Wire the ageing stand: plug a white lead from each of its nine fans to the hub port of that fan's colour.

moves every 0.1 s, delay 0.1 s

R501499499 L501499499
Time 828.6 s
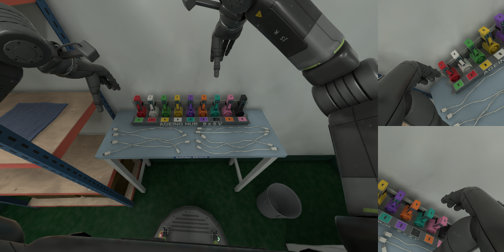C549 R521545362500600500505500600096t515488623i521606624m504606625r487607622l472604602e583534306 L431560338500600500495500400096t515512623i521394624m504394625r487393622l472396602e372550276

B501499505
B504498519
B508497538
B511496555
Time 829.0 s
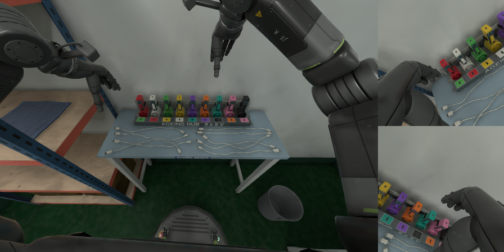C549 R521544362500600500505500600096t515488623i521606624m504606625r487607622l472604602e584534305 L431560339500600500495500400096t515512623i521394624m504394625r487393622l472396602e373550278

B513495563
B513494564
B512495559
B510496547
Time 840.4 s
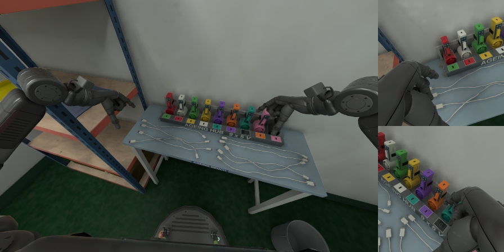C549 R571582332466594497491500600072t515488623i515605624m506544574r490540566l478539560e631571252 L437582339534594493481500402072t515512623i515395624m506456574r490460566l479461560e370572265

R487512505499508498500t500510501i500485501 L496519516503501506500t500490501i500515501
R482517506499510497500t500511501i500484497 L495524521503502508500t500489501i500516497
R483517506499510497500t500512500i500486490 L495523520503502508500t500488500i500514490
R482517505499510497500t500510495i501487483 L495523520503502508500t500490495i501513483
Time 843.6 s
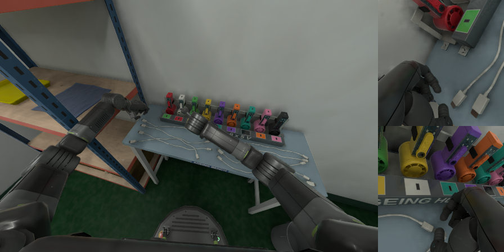C549 R522633352496600505579500561005t518532606i518561608m506544574r490540566l479539560e569601291 L426633388484598513437500423010t517471607i518435607m506457575r490460566l478461560e396588290

hold
hold
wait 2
R501498498
hold
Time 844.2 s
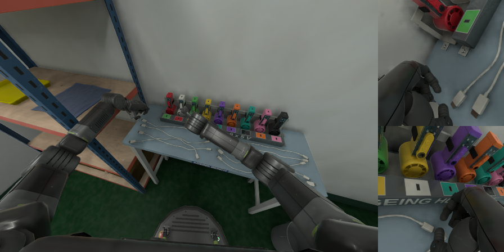C549 R522633352496600505579500561005t518532606i518561608m506544574r490540566l479539560e569601291 L426633388484598513437500423010t517471607i518435607m506457575r490460566l478461560e396588290

hold
hold
R497510503 L505510495500500501500
R493521507 L509521491500501501500
R494524505 L508524491
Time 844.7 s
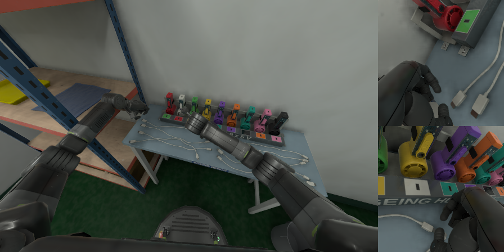C549 R521634353496600505579500561005t518532606i518561608m506544574r490540566l479539560e568601291 L426634388484598513437500423010t517471607i518435607m506457575r490460566l478461560e396588290

R498518502 L504517496
R500510500501500501500 L501509499
hold
Ri499501501
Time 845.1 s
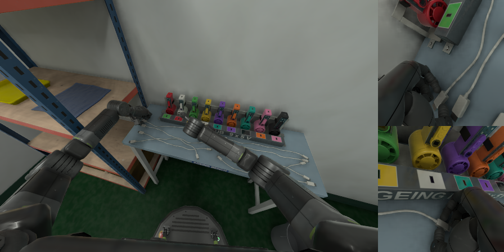C549 R520642354496600505579500561005t518533606i518561607m506544574r490540566l479539560e566603290 L428641386484598513436500423010t517471606i518436607m506457575r490460566l478461560e398591288

Li499500501
hold
Rt500505501i500496501 Lt500495500i500504501
hold
Rt500504500i501496500 Li500504501
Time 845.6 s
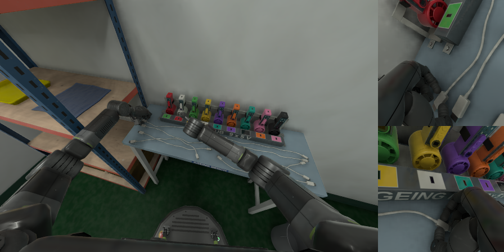C549 R520642355495600506579500561002t518534606i518560608m506544574r490540566l479539560e566603290 L428641386484598514436500423007t517469607i518437607m506457574r490460566l478461560e398591288

R501501498t500501498i500498498 L500501498t500499500i500500501
Rt501508495i502491495m500500498r500500498l500500498 Lt501496497i501506497m500500498r500500499l501500499
Rt502514491i503486491m500500497r500500497 Lt501489493i502512493m500500497r500500497l501500497
Rt502516491i503484491m500500497l501500497 Lt502484490i503516490m500500497
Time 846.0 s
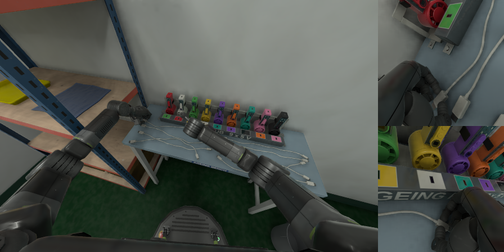C549 R520642354495600506579500561000t518536606i519558607m506544573r490540565l479539559e566603290 L428642386484598514436500423004t517467606i518440607m506457573r490460566l479461559e398592288

Rt502516491i503484491m500500497r500500497 Li503515492m500500497r500500497
R501497499m500500497r500500497l501501497 L500499499t502483491i503516492m500500497r500500497l501500497
R501493499499498500500m500500497 L501497499m500500497
R503486499499494499500i503484490m500500497r500500497l500500498 L501494499m500500497r500500497
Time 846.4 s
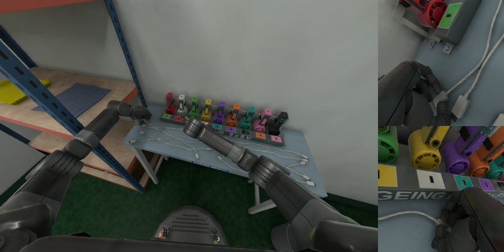C549 R520642354495600506579500561000t518537605i519557608m506544569r490540561l479540555e566603290 L428641386484598513436500423004t517467606i519440607m506457570r490460562l479461556e398592288

R504481498498489499500i503484489m500500497r500501497l500500498 L501490498t503484491i503514492m500500497r500500497l500500498
R506480496496485499500 L502487497t502489494i502510495m500500497l500500498
R508483495495482499500m500500497r500501498l500501498e521489503 L502485495t502492496i502507497m500500497r500499497l500500498
R509487494495480499500e523489502 L504486492500499500500i501507497m500500497l500499498
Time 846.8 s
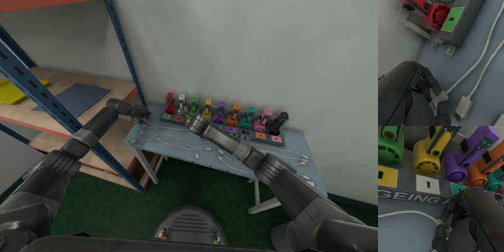C549 R521635353496600501568502573000t518537605i518557608m507544566r490541558l479540553e570601291 L429638385484598513436500423004t517467607i518440607m506457566r490460559l479461553e397591288

R509492494495480499500m500501498r500501498l500501498e523491499 L506489488m500499498
R510495493495480499500e523494497 L507491486m500499498r499499499
R510496493496481499500e523494496 L507490485500499500500
R511498492497481498500m500501499r500501499l500501499 L508491483499499499500m500499499r499499499l500499499
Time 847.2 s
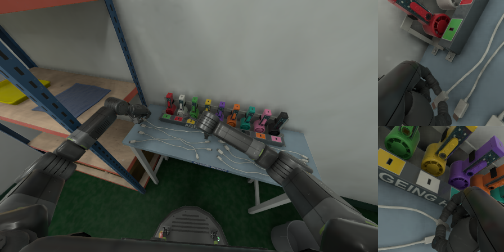C549 R525632351499600493545506589000t518537605i518557608m507545564r490542556l478541551e580598291 L431634381483598513437500423004t518467607i518440608m506456563r490459557l479460552e394590286

R511499492499481498500 L509492481499499499500
R511499492502481497500 L511495478499499499500
R510500492504481497500 L512498474500498500500r500498499l500499500
R510499492506481496500 L513498473500498500500
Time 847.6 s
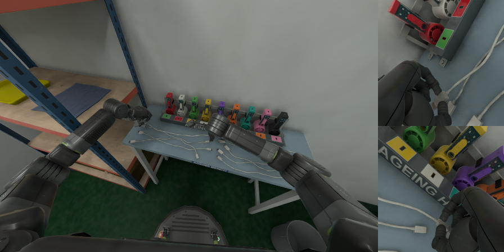C549 R529632348505600494520505598000t518537605i518557608m507545563r490542556l478542551e589596288 L434632373485598512438500421005t518467607i518440608m506455562r490458556l478459551e390590282

R510499492507481496500 L513499473
R508499494506485497500 L510499479499499499500t501490495i502509496
R505499497503492499500t502514493r499501500 L506499488t501492496i502507497
hold
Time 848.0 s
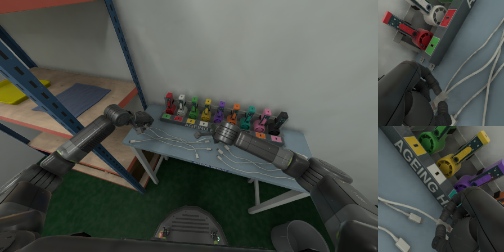C549 R532632346510599504497496600000t518537605i518557608m507545563r490542556l478542550e598594283 L439632364485598511440500420004t518467607i518440608m506455562r490457556l478458551e387592277

Li501507496
hold
hold
hold
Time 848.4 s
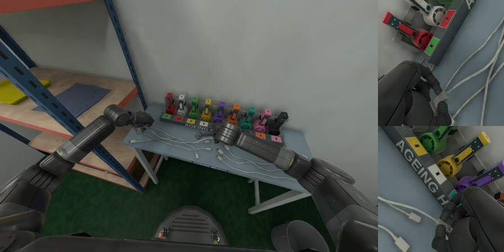C549 R532632346510599504496496600000t518537605i518557608m507545563r489543556l478542550e599594283 L439632364485598511440500420004t518467607i519440608m506455562r490457556l478458551e387592276

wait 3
Ri504483488
R501500499500499499500 L500500499
R501504499500494497500 L501505498502499502500
R501508498500489495500 L501512497503499503500
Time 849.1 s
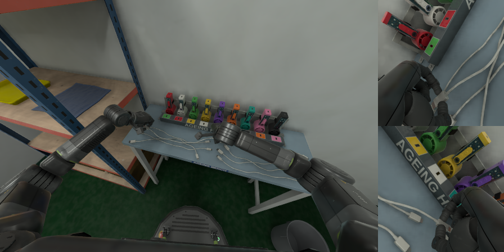C549 R533632346511599504495496600000t518537605i518557608m507545563r489543556l478542550e599594283 L439632364485598511440500420004t518467607i519440608m506455562r490457556l478458551e387592276

R502511498500485493500 L502515496503499504500
R501511498501484493500e507493499 L501514497503499503500e501503497
R501512499501484493500 L502511497502499503500
R501511499500485493500 L501510498502500502500
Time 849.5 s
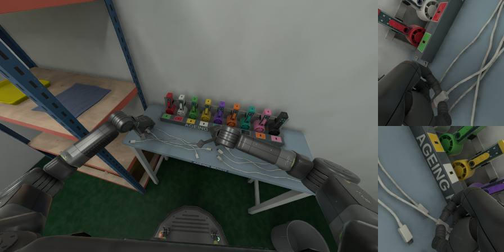C549 R533637346519598508475497597000t518537605i518557608m507545563r489543556l478542550e601592282 L439638363480597515441500419004t518467607i519440608m506455562r490457556l478458551e387594275

R501511498500486494500 L501508498501500502500
R500509499501489495500 L500506499502500502500
R500506499503493491500 L501502499505499507500t501491496i501508496
R500502499506497485500 L501501498509500513500t501489495i502510495
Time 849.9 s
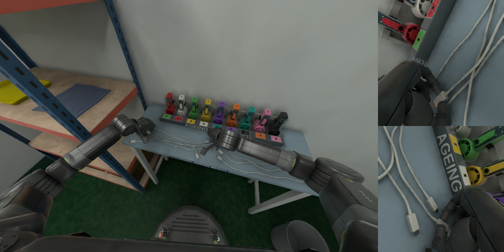C549 R533641346526596512458500591000t518537605i518557607m507545563r489543556l478542550e602591282 L439641363477596517441500419005t518467606i519441607m506455562r490457556l478458551e388595274

R499500499508499481500 L501501499512500516500t501487494i502512494
R499500499509500481500 L500501499512500517500t501486493i502513493
R499500499509501481500t501513494i504483487 L500501499512500518500t502484492i502515492
R500500499509501481500 L500501499512500518500t502482490i503517490
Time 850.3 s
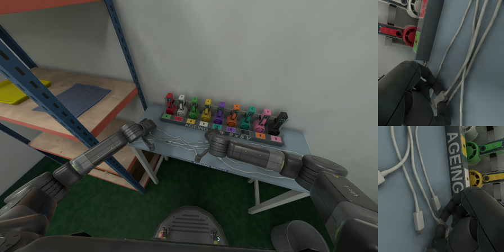C549 R534641347547585523456500590000t518537605i518557607m507545563r489543556l478542550e597592286 L439641363457585531441500419004t517467606i518440608m506455562r490457556l478458551e390598273

R500501499509500480500e480503511 L500501499513500517500t503481489
R500501499509500480500 L500501500513499517500i504518489
R500500499509500481500 L500501499512499517500
R500501499509501481500 L500501499512500518500
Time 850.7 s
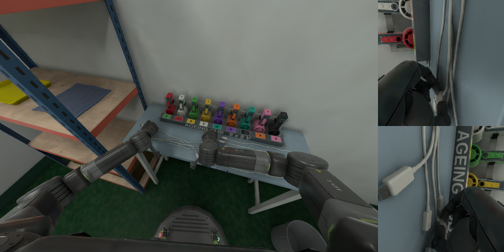C549 R534640347567566533456500590000t518537605i519557607m507545563r489543556l478542550e589594290 L438640364440567544442501419004t517467606i519440608m506455562r490457556l478458551e394603272

R501501499510501480500 L500501499513500518500
R501501499509501481500 L501500500512500517500
R501495500504500492500 L500495500506500508500
R501489502499501504500e504493503 L500490500499500499500
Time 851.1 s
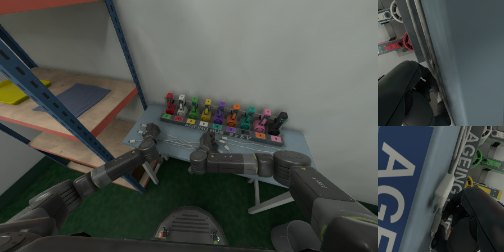C549 R534639347581544539457500590000t518537605i519557607m507545563r489543556l478542550e581596292 L438639364427544553441500419004t517467606i518441608m506455562r490457556l478458551e398607271

R499482505497502514500e510491503 L499483500495499491500t502482490i503516490
R495478506498503517500e508493502 L500479500495499488500t502486493i503513493l500500499
R492475507499504519500e506495501 L499477499495498487500t501491496i501509496
R490474508500505519500e503495502 L499477499495498487500
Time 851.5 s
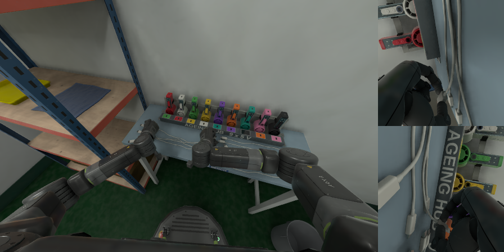C549 R532632348572559535459495591000t518537605i519557607m507545563r489543556l478542550e584593293 L438633363433556549442503418004t517466606i522441608m506455562r490457556l478458551e395605271

R489475508500505519500e502496502 L499476499495498486500l501500500
R488475509500504519500e501497502 L499475499496498486500
R486476509500504520500e498498502 L500475499496498485500
R483476509500505520500e495499503 L499477498495498485500
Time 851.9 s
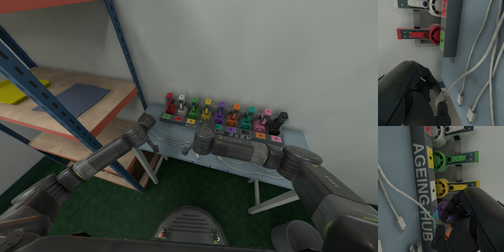C549 R527623352556577531468486594000t518537605i519557607m507545563r489543556l478542550e585591294 L438624363444570543446509416004t517467607i518441608m506455562r490457555l478458550e392601272

R478475509501505520500 L499477498495498485500
R474475509501504519500 L499479498495498486500
R469475509500504519500 L499481498496498486500
R465475510500504519500 L499483498496498486500
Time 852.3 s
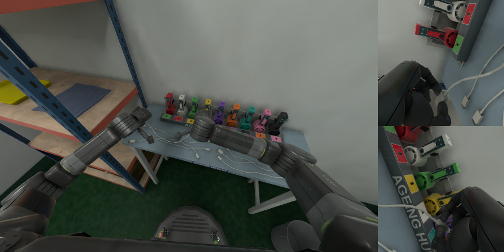C549 R517614356535589528479478595000t518537605i519557607m507545563r489543556l478542550e581591295 L438616362459583537450513414004t517467607i518441608m506455562r490457555l478458550e389597273

R462475511500504520500 L498485497496498486500
R460474512501504521500e470497509 L498486497495498486500
R460475513500505520500e470496509 L498487497495498486500
R462477515500505520500e470496508 L498488497495497485500e492492497
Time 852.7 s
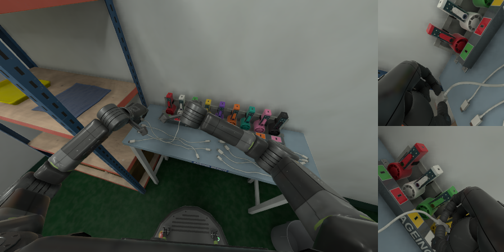C549 R500605361510596526492475596000t518537605i519557607m507545563r489543556l478542550e570592299 L438611361475592530456517412004t517467607i518441608m506455562r490457555l478458550e387595272

R465481520500504519500 L498489496496497485500
R467484525501504519500 L498488497496498485500
R470488531501504518500 L499489497496498486500
R472491535501504518500e480484509 L499489497495498486500
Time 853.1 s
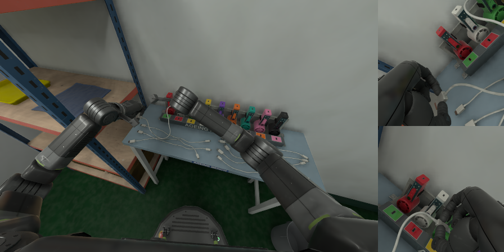C549 R485597369487596526504475597000t518537605i519557607m507545563r489543556l478542550e558590301 L437607360494597524463520409004t517467607i518441608m506455562r490457555l478458550e384592271

R474494540501504518500e488473514 L499489496495498486500
R477496543501504518500e490467515 L498488496495498486500t500490495i502509495
R480498543500504518500e487470512 L498489496496498486500
R484499542501504518500e484473509 L498488497496498486500
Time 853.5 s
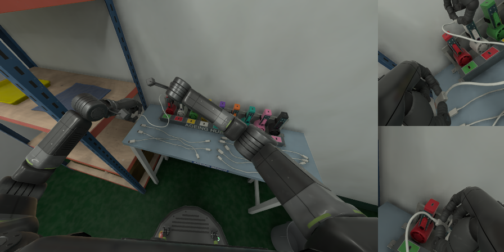C549 R473596386465590527516477596000t518537605i519557607m507545563r489543556l478542550e551581306 L437603359513598518470521407004t517467607i518441608m506455562r490457555l478458550e382591269

R490503538501504516500e485478506 L500493497497499490500
R496506534501503515500e487482504
R501509526501502511500e490487503
R505510518501502507500e493491502 L501498499
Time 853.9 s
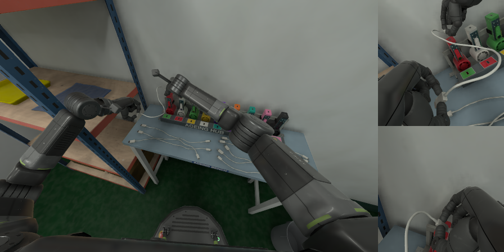C549 R468597401448580529525482595000t518537605i519557607m507545563r489543556l478542550e545571308 L437601358524596515473521406004t516467607i519441608m506455562r490457555l478458550e381590267

R505507509501501503500e496495501 L501498499
hold
hold
hold
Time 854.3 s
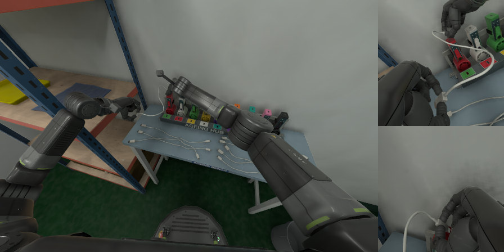C549 R469600405445578530526482595000t518537605i519557607m507545563r489543556l478542550e544569309 L437601358524596515473521406004t516467607i519441608m506455562r490457555l478458550e381590267

hold
R497497485e509498502
R493495471499499499500e518495503
R491494462499499498500e520497503
R491495462499499498500e515500501
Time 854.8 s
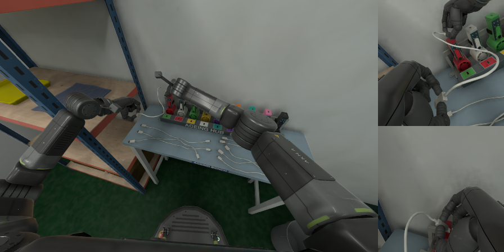C549 R467599399445578530526482595000t518537605i519557607m507545563r489543556l478542550e548568309 L437601358524596515473521406004t516467607i519441608m506455562r490457555l478458550e381590267

R490496462499499498500
R490495463499499498500
R491496463499498498500
R493496464499498498500
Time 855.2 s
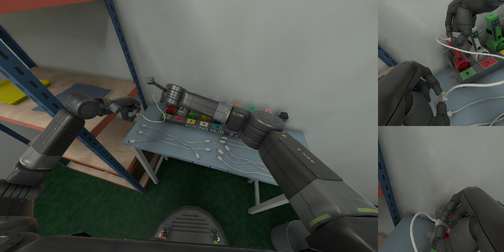C549 R463598385447580528525483595000t518537605i519557607m507545563r489543556l478542550e553569310 L437601358524596515473521406004t516467607i519441608m506455562r490457555l478458550e381590267

R499500466499498496500e508500500
R505505468498497495500e511499500
R514511472498496493500
R522517475497495492500
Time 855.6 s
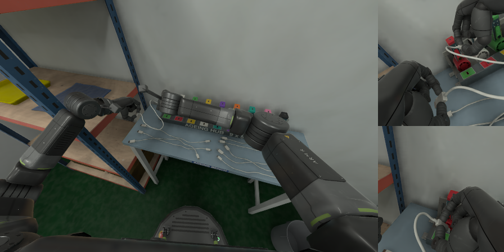C549 R462598371450583526521483596000t518537605i519557607m507545563r489543556l478542550e556570310 L437601358524596515473521406004t516467607i519441608m506455562r490457555l478458550e381590267

R530523478497494490500
R536526480496493489500
R539528482496493488500e532500495
R541529482496493488500e532498494
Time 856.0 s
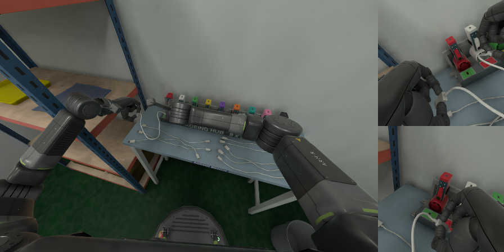C549 R473607362460590519511484598000t518537605i519557607m507545563r489543556l478542550e567572308 L437601358524596515473521406004t516467607i519441608m506455562r490457555l478458550e381590267

R542530482496493487500e531499493
R542531482496493487500e530500491
R541531482496493487500
R537528484496493488500
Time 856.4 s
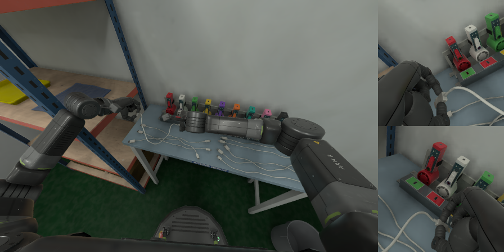C549 R490620355475596511499489599000t518537605i519557607m507545563r489543556l478542550e580572305 L437601358524596515473521406004t516467607i519441608m506455562r490457555l478458550e381590267

R532527486496493489500
R527525488496494490500
R520523491497495491500
R513520494497496491500e500498501
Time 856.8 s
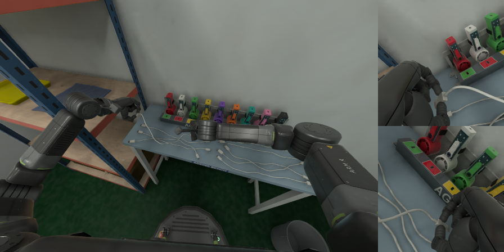C549 R504632349490599504488495599000t518537605i519557607m507545563r489543556l478542550e588573301 L437601358524596515473521406004t516467607i519441608m506455562r490457555l478458550e381590267

R506518497498496492500
R502515499498496494500
R501510499499498496500
hold
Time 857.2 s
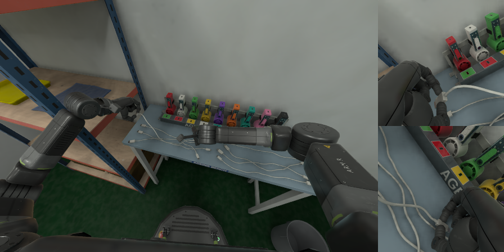C549 R508640347501600500483500598000t518537605i519557607m507545563r489543556l478542550e587573302 L437601358524596515473521406004t516467607i519441608m506455562r490457555l478458550e381590267

hold
hold
Rt501513495i504483487
Rt501507498i502490494
